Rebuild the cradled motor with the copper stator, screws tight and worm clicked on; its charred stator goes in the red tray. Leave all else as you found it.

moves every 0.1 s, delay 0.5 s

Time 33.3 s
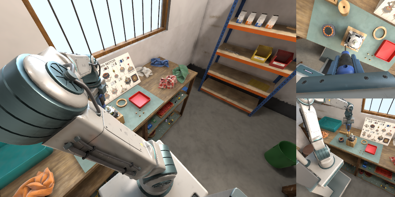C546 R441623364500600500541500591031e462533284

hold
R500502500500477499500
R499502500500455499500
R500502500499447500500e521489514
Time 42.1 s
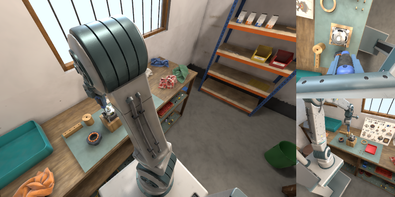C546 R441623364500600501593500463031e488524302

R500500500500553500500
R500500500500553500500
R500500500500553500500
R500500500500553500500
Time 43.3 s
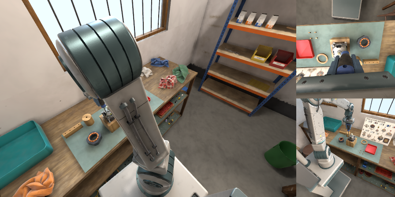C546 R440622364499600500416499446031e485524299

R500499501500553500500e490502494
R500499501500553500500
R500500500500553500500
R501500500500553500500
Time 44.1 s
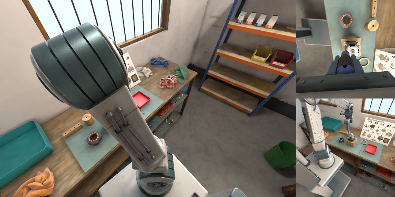C546 R440622364499600501441499581031e479525294

R500504499500531499500
R500507500
R500506501500501500500
hold
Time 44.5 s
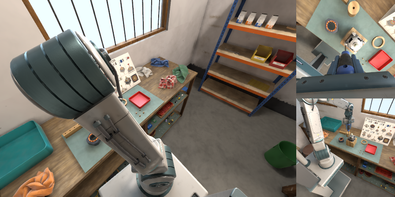C546 R441622364499600500516500599031e473527290

hold
R500501501
R500498501
R500501501
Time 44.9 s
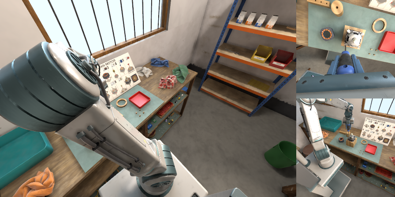C546 R440623364500600500543500590031e469529289

R500505500
hold
R500502500
hold
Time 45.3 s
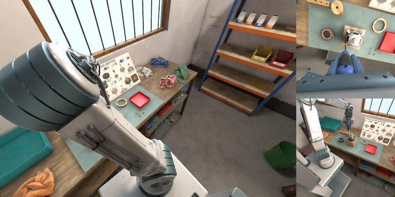C546 R440623364500600500543500590031e469529289

hold
R500502500500478500500
R500502499500455500500
R500502499500447500500
R500502500499446500500
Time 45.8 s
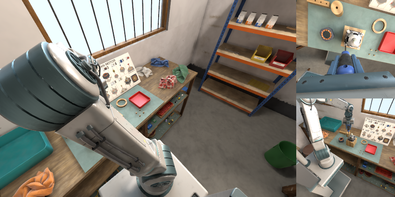C546 R440624364500600500543500591031e469529289

R500502500499446500500
R500502500499446500500
R501502500500446500500
R501502500500446500500
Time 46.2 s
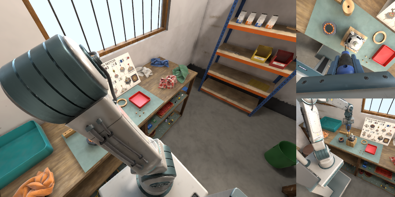C546 R440624364500600501492499600031e474527292

R500502500500446500500
R500502500500445499500
R500502500500445499500e502500503
R501502500500446500500
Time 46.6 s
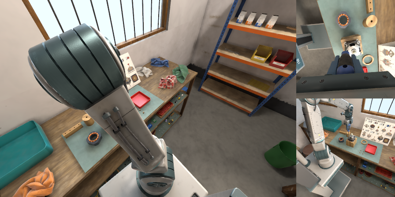C546 R440624364499600501423499563031e480525296

R501502500500446500500
R500502500500446500500
R500502501500446500500
R500502501500446500500
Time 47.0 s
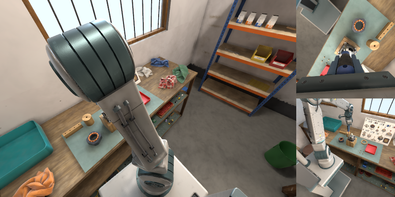C546 R440624364499600501401499488031e483524298

R500502500500446500500
R500502500501445500500
R500502500500445500500
R500502501500446500500
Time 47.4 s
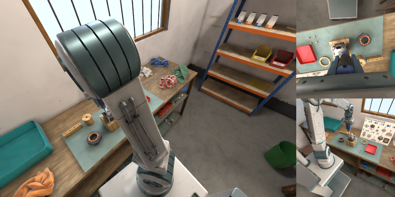C546 R440623364499600500440500420031e485524300

R500502501500446500500
R500502500500446500500e500500501
R500502500500446500500
R500501500500449500500
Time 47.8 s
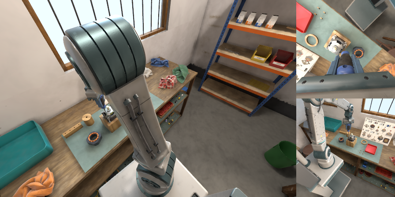C546 R440623364500600500516500401031e487524302

R500498500500468501500
R500494500500492501500
R500494500500520500500
R500497501500541500500
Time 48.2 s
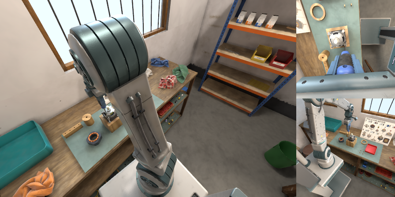C546 R440623364500600501582500443031e488524302

R500500501500551500500
R501500501500553500500
R500499500500553500500
R500499500500553500500
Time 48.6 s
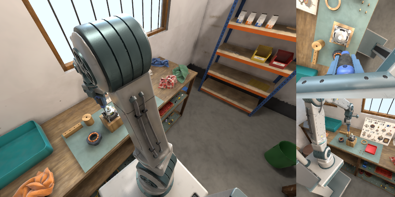C546 R441622364500600501589501455031e489523302

R500500500500552500500e495500496
R500500500500553500500
R499500499500553500500
R500500500500553500500
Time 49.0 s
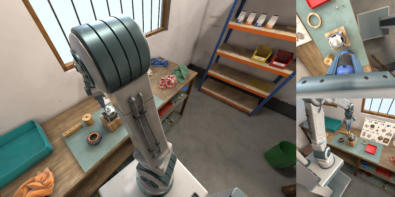C546 R441622364499600501532501405031e488523301

R501500500500553500500
R500500500500553500500
R500500500500552500500
R500499500500552500500
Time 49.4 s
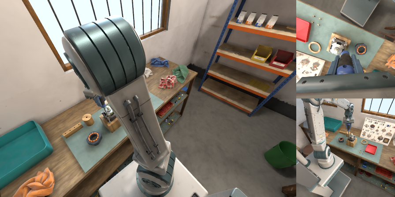C546 R440622364499600501454500411031e486524300

R500499500500553500500e493502494
R500500500500553500500
R499500500500553500500
R500500501500553500500
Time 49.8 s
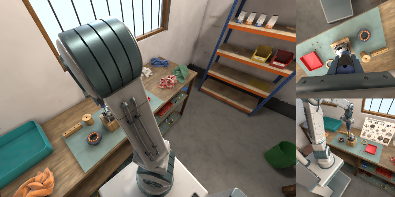C546 R440622364500600501402500480031e485524299

R501500500500553500500
R500500500500553500500
R500500500500553500500
R500500500500553500500e488503491
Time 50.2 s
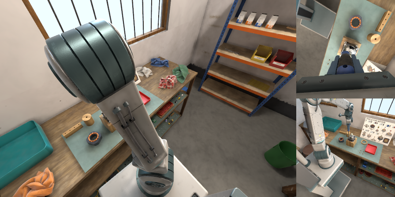C546 R440622364500600501412499548031e482524297

R500500500500553500500
R500500500501549500500
R501504500501530500500
R501507500500511500500
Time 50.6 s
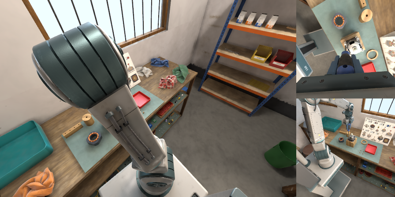C546 R440622364500600500473500596031e479525295

R500505500
hold
hold
R500502500500477500500
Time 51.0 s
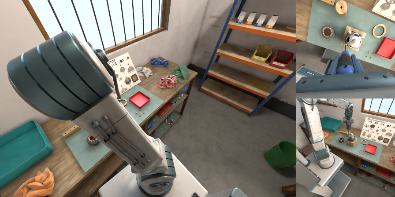C546 R441623364499600501539500592031e474527291

R499502499500454500500
R500502499500446500500
R500502500499445500500
R500502500499445500500
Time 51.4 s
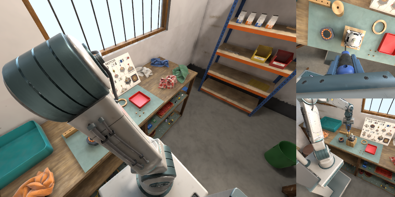C546 R440624364499600500540500592031e473527291

R500502500500445500500
R500502499500445500500
R500502500500445499500
R500502500500445499500
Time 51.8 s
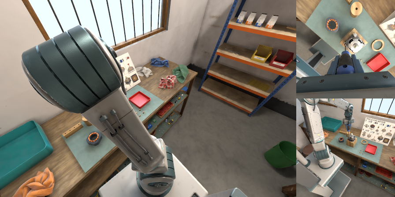C546 R440624364499600501469499595031e479525295

R501502500500445500500e502500503
R501502500500445500500
R500502500500445499500
R500502501500445499500
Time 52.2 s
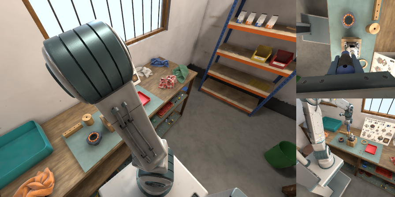C546 R440623364499600501409499542031e482524298

R501502501500446500500
R501502500500446500500
R500502500500445500500
R500502501500445500500
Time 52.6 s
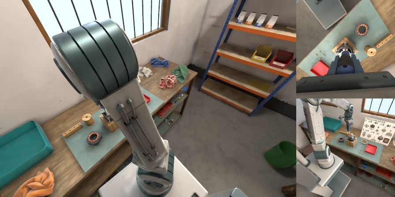C546 R440623364499600501411500454031e484524299

R500502501500445500500
R500502500501445500500
R500502500501445500500
R500502500500445500500
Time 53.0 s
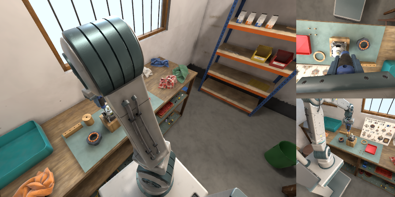C546 R440623364499600500462500408031e486524301

R500502501500445500500
R500502501500445500500
R500501500500449500500e500500500
R500498500500467500500
